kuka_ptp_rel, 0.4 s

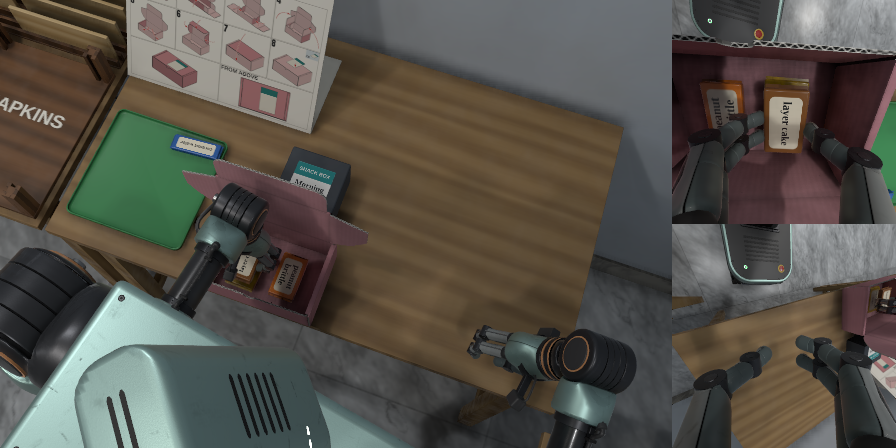R joints -7 18 116 44 -102 -76, 370 -204 183, 0 42 -91, -1 91 42, 26, tips 0 -22 145, 12 21 146, -12 21 147. L joints -12 0 103 -4 -92 -81, 350 253 57, -1 7 -100, -16 98 7, 40, tips 0 29 145, 12 -28 147, -12 -28 147. Torso joints 865. Base. Camera 73 -88 1279, 31 18 -93, 49 -87 0

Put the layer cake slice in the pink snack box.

R: PTP_REL {A1 0.05, A2 -0.15, A3 0.01, A4 -0.15, A5 -0.11, A6 -0.02}
R: GRIP(25.9)
L: PTP_REL {A1 0.39, A2 0.18, A3 -4.07, A4 0.21, A5 3.67, A6 0.27}
L: GRIP(26.8)
L: SET_thumb({thumb_x 0.0, thumb_y 12.7, thumb_z 3.6})
L: SET_index({index_x 0.0, index_y -9.9, index_z 2.0})
L: SET_middle({middle_x 0.0, middle_y -9.9, middle_z 2.0})
